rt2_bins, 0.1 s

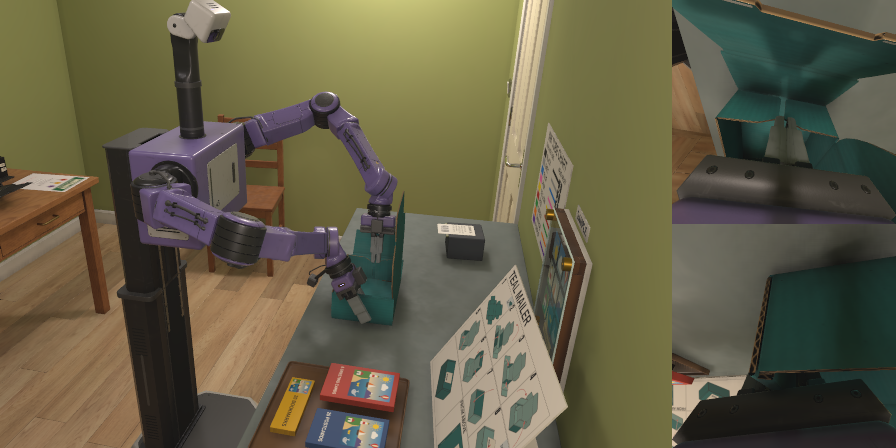R 534 -122 26, 52 -9 -85, -1 99 -12, 30. L 527 100 73, 2 -26 -96, 100 3 1, 3. Base. Camera 693 -1318 795, -18 90 -40, 98 20 2

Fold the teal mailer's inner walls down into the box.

0 128 128 128 128 128 128 174 128 128 128 128 128 128 236 128 128 128
